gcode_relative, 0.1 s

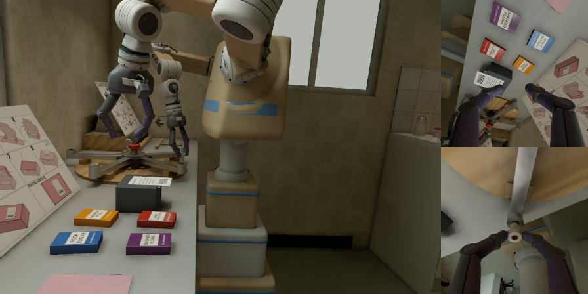R 192 -24 890, -23 12 -97, -49 -87 1, 20, tips 0 -18 146, 0 18 147. L 294 393 1020, 16 -27 -95, 85 52 0, 35, tips 0 26 146, 0 -25 146. Base. Camera 134 1049 1125, -8 -98 -19, -100 7 6

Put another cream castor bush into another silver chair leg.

T1 G91 G1 X0.9 Y-1.0 Z-0.1 A0.0 B0.0 C0.0 S4.9
T2 G91 G1 X0.0 Y0.0 Z0.0 A0.0 B0.0 C0.0 S35.0
